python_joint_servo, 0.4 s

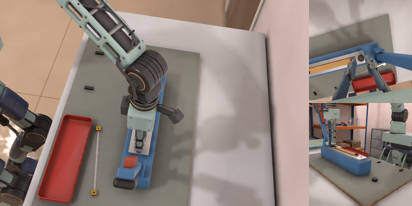R joints -6 44 -31 80 24 62 152, 595 -128 151, 0 1 -100, 0 -100 -1, 31. Torso joints 353. Base. Camera 635 -595 988, -2 58 -82, 99 14 7
arm.servo_j([-0.109, 0.772, -0.535, 1.393, 0.419, 1.091, 2.649])
arm.gripper.move(0.031)
torso.move(0.353)
base.move(0.000, 0.000, 0.000)

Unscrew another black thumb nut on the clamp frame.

arm.servo_j([-0.106, 0.784, -0.531, 1.407, 0.425, 1.066, 2.639])
